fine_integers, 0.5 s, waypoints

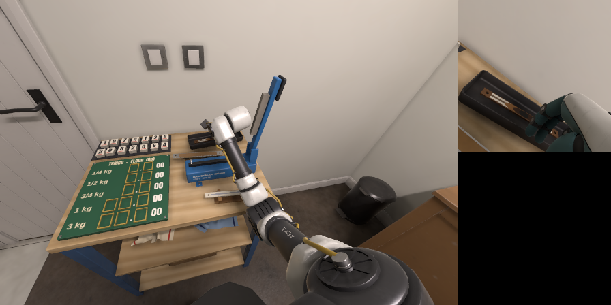R 614 -382 99, 16 -3 -99, 94 -31 16, 28, tips 15 25 125, 23 68 125, 6 68 125, -10 40 65, -22 40 59. Base. Head -35 37. Camera 112 -53 555, 59 -45 -67, -56 -82 5
61388,-38170,9898,24475,17649,1747,2775,1453,2521,12456,2343,6797,12522,586,6796,12513,-978,3989,6507,-2187,3968,5894,0,0,0,-6030,6462

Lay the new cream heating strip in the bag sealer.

43335,-31772,7827,26228,16940,418,2787,1468,2511,12459,2339,6769,12514,583,6801,12510,-978,4066,6573,-2087,3868,5989,1,-19,-1,-6026,6463
